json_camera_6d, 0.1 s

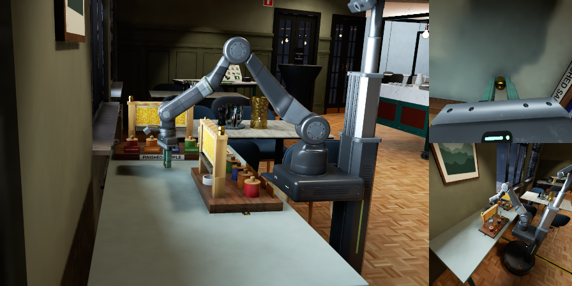R -198 87 1784, -4 98 22, -44 -21 87, 21. Base. Camera 503, 4 -98 -22
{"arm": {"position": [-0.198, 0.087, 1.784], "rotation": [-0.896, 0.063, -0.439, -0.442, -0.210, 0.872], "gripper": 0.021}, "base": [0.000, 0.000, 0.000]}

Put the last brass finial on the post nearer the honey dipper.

{"arm": {"position": [-0.193, 0.049, 1.773], "rotation": [-0.896, 0.063, -0.439, -0.442, -0.210, 0.872], "gripper": 0.012}, "base": [0.000, 0.000, 0.000]}
